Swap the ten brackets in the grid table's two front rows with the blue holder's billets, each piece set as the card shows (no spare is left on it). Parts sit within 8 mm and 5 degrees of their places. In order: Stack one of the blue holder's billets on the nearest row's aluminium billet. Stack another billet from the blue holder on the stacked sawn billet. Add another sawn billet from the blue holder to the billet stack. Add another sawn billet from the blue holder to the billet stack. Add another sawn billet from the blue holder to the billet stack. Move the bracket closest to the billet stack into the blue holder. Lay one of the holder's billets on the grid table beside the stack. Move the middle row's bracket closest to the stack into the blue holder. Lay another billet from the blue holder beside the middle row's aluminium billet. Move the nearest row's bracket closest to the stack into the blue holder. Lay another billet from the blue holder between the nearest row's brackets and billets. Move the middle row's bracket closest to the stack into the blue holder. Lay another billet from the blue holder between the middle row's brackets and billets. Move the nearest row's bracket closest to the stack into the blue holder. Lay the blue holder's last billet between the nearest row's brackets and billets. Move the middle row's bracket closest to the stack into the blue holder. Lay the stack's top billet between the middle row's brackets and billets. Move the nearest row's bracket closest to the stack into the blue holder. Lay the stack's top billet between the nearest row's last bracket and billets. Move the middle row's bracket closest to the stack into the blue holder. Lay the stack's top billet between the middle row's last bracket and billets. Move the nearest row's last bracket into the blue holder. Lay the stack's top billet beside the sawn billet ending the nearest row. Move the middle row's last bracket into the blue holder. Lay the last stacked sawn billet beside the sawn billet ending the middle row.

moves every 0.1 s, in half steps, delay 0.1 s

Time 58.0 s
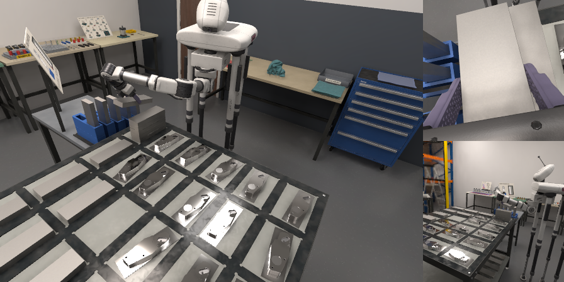C536 R403656554532581549584500445075e474619521

R574526494522502486500e553518483
R553516497515502488500e536500493
R532508500510500492500e523490498
R515502503e510494500
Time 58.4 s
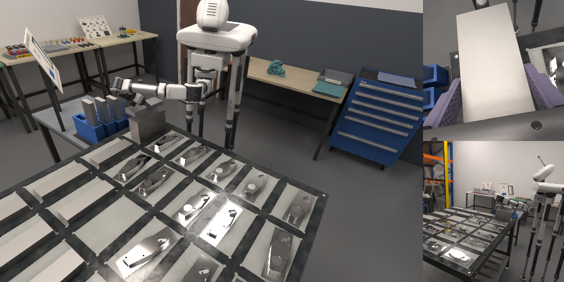C536 R415661553538572558583500445075e482621519

Re503500499
hold
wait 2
R500494500501500498500
R501502498
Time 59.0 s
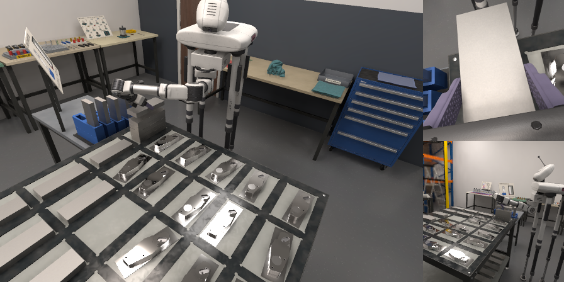C536 R415662553538571559583500445075e483621519

R501516498
R500524500e499512497
R500524500e499512497
R500516500e498508499
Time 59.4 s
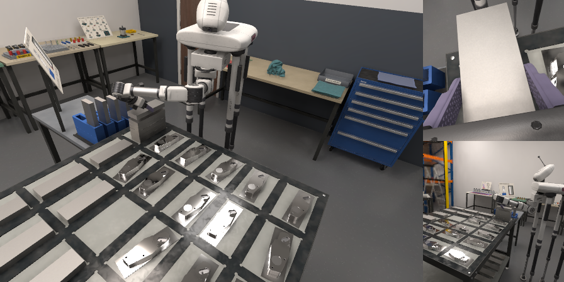C536 R416667553539571559583500445075e483624518

R500508500e498506499
R502506501500500500513e498504499
hold
R500500500500500500500
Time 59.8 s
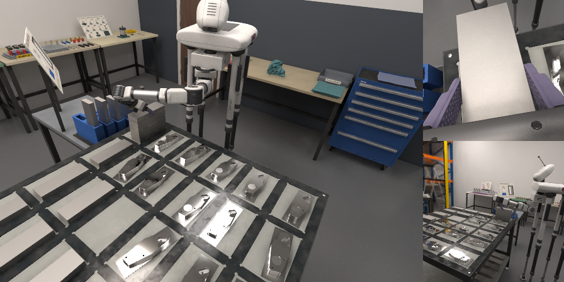C536 R416670553539571559583500445075e483625518

hold
hold
hold
hold
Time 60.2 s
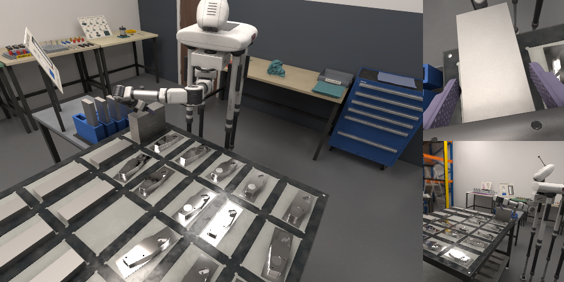C536 R416670553539571559583500445088e483625518

hold
hold
hold
R498500499
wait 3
R500490500
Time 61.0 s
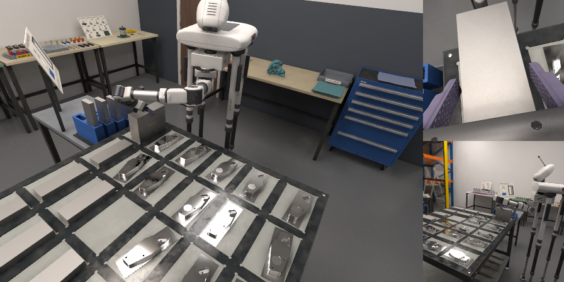C536 R415670553539571559583500445088e482625518

R500478500
R501458498500498500500
R501446496501492503500e513468506
R501460491497482508500
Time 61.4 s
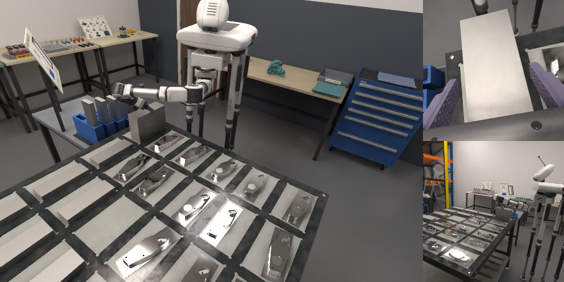C536 R415663553538571559584501446088e484621518

R502484487495472511503
R501498484495466511500
R502502482495464511500
R502500482492466512500
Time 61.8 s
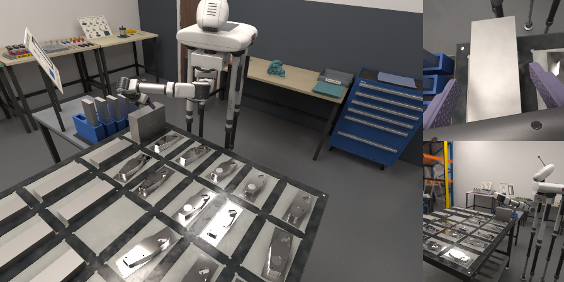C536 R416660550519576563593506465091e496618518

R502496479492466512500e562480508
R502496479492464512500
R503498478491464510500
R503502478492464509500
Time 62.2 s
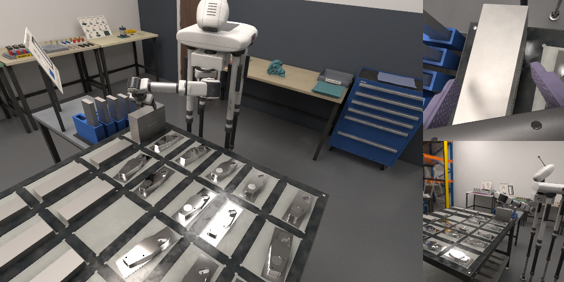C536 R416659545496580560599512490091e510614520

R503504478492464509500
R503506478490466508500
R504506476488466507500e551508510
R504508476490464508500
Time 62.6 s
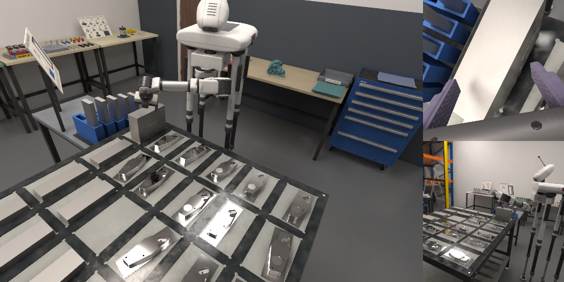C536 R417660540477584550597518515091e521614523

R505508475490464508500
R506508473489464505500e546488521
R506508473489464505500e540504515
R506508473491464503500e539500517
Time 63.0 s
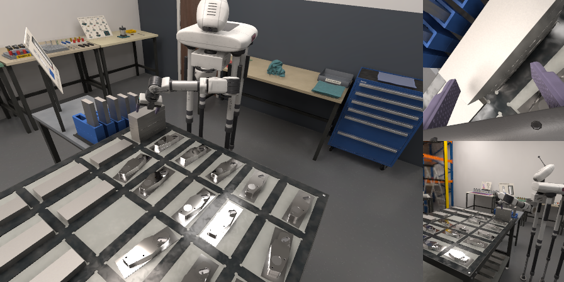C536 R419662535461586534589525539091e531613527

R509510472491464503500e534498518
R509510472492464502500e530500516
R509510472492462502500e527492518
R510512471492462502500e523494516
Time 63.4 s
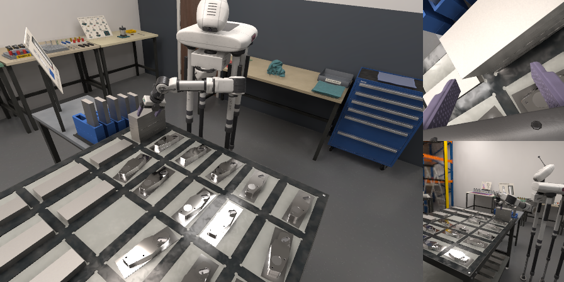C536 R420664529453587517575529559091e538612531

R512512472493464500500e521498512
R512512472496464499500e517508507
R513512470496462499500e513504506
R513514470496462499500e511510502
